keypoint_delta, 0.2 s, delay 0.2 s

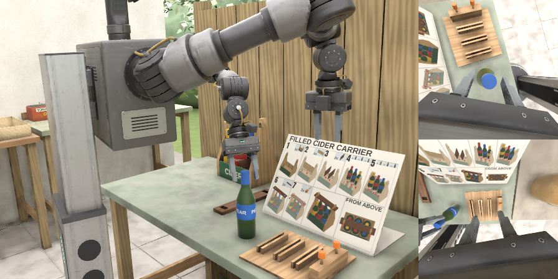R 310 252 1024, 1 100 -1, 79 -1 -62, 42. L 93 395 1129, 9 90 -42, -98 0 -21, 58. Camera 592, -1 23 97, 100 5 0

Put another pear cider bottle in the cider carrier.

R500500500500500501500500500 L501499500548500511446501488
